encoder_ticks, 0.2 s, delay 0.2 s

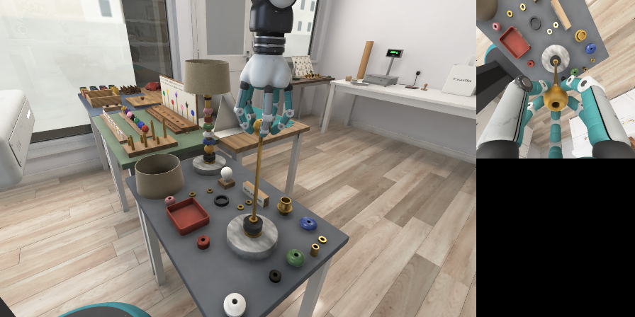R joints 16 26 100 0 54 72, 582 -150 354, 0 0 -100, 3 -100 0, 37, tips 0 -27 147, 26 -8 147, 16 22 146, -15 21 146, -24 -8 146. Torso joints 747. Base. Camera 257 -503 528, 52 71 -48, 81 -58 4
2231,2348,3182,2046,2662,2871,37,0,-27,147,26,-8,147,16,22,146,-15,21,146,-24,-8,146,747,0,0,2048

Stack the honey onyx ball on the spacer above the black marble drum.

2230,2370,3192,2046,2629,2871,22,0,-20,144,17,-5,143,12,15,143,-11,16,143,-17,-6,143,747,0,0,2048
